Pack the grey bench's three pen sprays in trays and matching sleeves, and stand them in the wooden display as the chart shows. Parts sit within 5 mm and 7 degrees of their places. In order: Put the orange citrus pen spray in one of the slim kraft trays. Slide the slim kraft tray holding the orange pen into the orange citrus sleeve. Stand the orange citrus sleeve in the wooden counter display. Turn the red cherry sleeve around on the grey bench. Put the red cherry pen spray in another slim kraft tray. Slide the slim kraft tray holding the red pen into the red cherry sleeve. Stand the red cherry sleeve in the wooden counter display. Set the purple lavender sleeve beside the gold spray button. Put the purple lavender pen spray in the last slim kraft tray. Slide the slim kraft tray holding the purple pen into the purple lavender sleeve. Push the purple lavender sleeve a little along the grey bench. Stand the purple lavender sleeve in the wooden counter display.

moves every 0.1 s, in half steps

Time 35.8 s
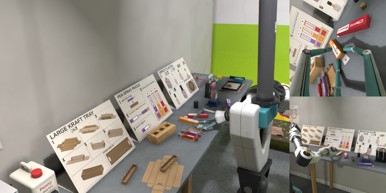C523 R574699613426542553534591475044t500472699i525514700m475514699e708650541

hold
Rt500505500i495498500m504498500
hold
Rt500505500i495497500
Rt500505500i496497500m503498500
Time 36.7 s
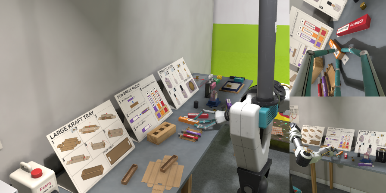C523 R574699613426542553534591475027t500483699i518510700m479511700e708649541

Rt500505500i500501499
Rt500505500
Rt500505500
Rt500505500
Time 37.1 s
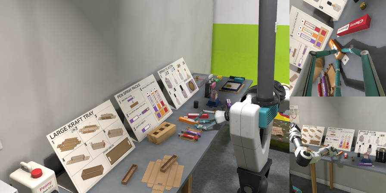C523 R574699613426542553534591475025t500490699i518511699m478512699e708649541

Rt500505500
Rt500505500
Rt500503499i496497499m504498499
Rt500506497i491495497m509495497
hold
Rt500507497i491495498m509495498
Ri492496498
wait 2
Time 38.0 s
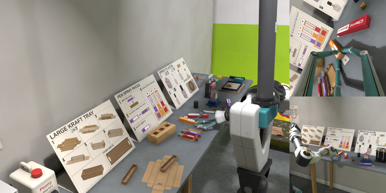C523 R574698613426542553534591475019t500494699i517509699m480511699e708649541

R494472498495500494500
R488440495487500487500
R473398488474500474500
R462380477463500463500
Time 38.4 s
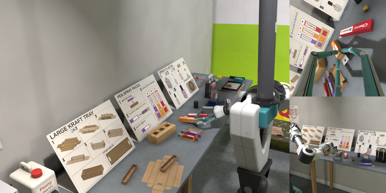C523 R572691613430551550540586469019t500495699i517509699m480511699e707642549

R466406475470500469500
R479448482483500483500
hold
hold
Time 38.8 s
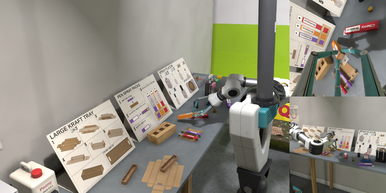C523 R569680610438566542551575458019t500495698i517509699m480511699e701631564

hold
hold
hold
R495476494496500496500
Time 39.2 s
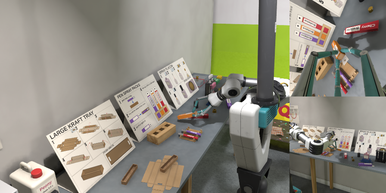C523 R569680610438566542551575458019t500495698i517509699m480511699e701631564

R489452487489498489500e481460535
R478424472480496480500e459440563
R472410453472496474500t500504499
R465406433468496471500
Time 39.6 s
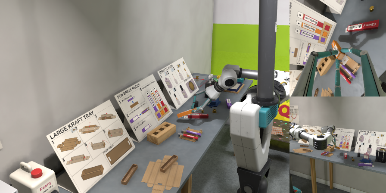C523 R566670605444576534559565451019t500495699i517509699m480511699e695621574

R461416414466496469500
R452432404465496467500
R442448399465494467500
R426462405463494465500
